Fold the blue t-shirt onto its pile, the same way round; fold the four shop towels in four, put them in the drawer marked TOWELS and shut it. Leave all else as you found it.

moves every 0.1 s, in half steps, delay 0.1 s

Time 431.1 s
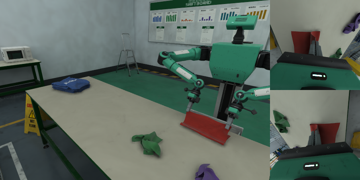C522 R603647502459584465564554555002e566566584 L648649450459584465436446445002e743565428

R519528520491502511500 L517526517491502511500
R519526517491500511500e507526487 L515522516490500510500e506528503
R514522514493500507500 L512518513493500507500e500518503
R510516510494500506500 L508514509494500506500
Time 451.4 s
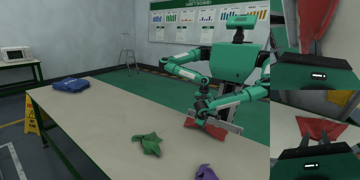C522 R626643499488596474593502464046e569576580 L621658469537585538440553440002e688580454

R525496471493532504504 L496480496504500493500
R525500465490532504500 L499478496503500494500e481492515
R522502459490532504504 L500476497503500497500e486490508
R521504461490530504500 L500476497503500497500e487492510
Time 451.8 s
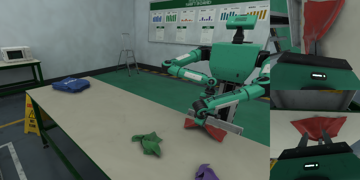C522 R631643491477593472580501440054e575581570 L620653468540582540442557441002e686578456

R519506462493526504500 L501478499504500496500
R515506469493520504500 L501482501
R512504478494514503500 L501488501501500499500
R507502490
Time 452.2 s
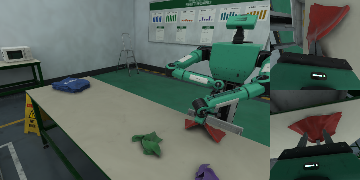C522 R634645485472591471571500430054e581584562 L619650467541581542443559442002e685577456

hold
L503496503
hold
hold
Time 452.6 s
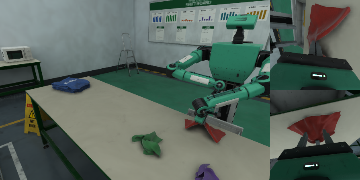C522 R634645484472591471571500430054e581584561 L620650468541581542443559442002e685577456

R496504498501498499506
R487512495504492496514 L503500500500498500500
R482524493507486493500 L501500501500494500500
R479530490510484490508 L500500500500494500500
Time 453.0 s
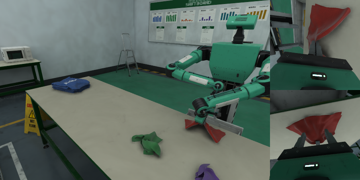C522 R632648483476593473575500434068e580585563 L620650467541581543445559441002e685577456

R479534490513482490500e494500508 L500502500500494500500
R482534490511482492500e497498503 L501502501500492500500
R486534488507488493500 L501502501501492499500
R489536486504492496500 L501502501501492499500
